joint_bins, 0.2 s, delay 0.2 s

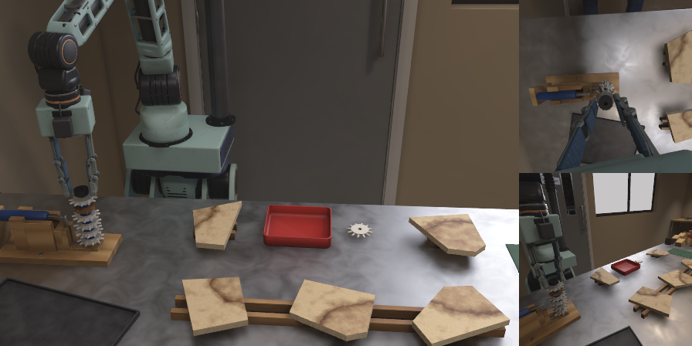R joints -12 14 -20 102 5 65 155, 477 -45 173, 1 0 -100, -25 97 0, 38. Torso joints 301. Camera 1420 468 743, -87 -13 -48, -14 99 -2

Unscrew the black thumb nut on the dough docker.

128 128 128 128 128 128 128 2 128
